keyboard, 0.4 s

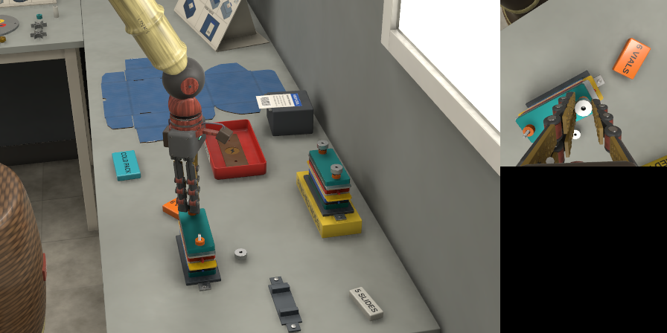R -133 943 1457, 1 100 0, 26 0 97, 24. Base. Camera 1059, -1 51 86, 100 1 0

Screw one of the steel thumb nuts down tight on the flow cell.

> f1 e48 x5
